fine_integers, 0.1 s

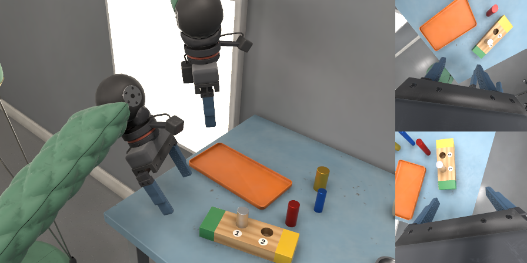R 650 -363 148, 46 -19 -87, -31 -95 5, 110. L 722 -232 245, 11 1 -99, 0 -100 -1, 70. Camera 660 -978 692, 4 83 -55, 100 -5 0
65015,-36312,14810,28868,-4439,7506,11000,72202,-23181,24479,-31309,46,-1688,7000

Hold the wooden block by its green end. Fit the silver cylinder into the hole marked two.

66651,-34663,12858,28248,-5040,8685,11000,75542,-27062,21385,-31374,38,-2076,7000
